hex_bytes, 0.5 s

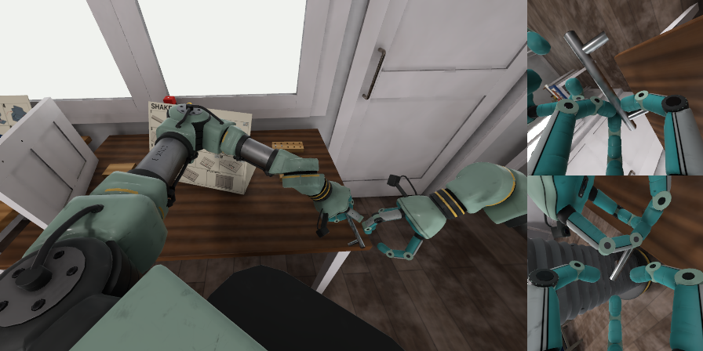R 260 447 245, -69 72 -4, 72 70 4, 44, tips 0 -30 132, 26 15 132, -26 15 132. L 242 471 322, 69 72 4, -72 69 -5, 6, tips 0 17 132, 3 -5 131, -9 -6 130. Base. Head 32 44. Camera 592, 0 70 72, 100 0 0

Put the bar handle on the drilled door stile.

7FC7E580B7F97FE801AFA80080080080080080080080080080180B7E48088027FEFFF800800800800800800800800800AA3BF2A12800800
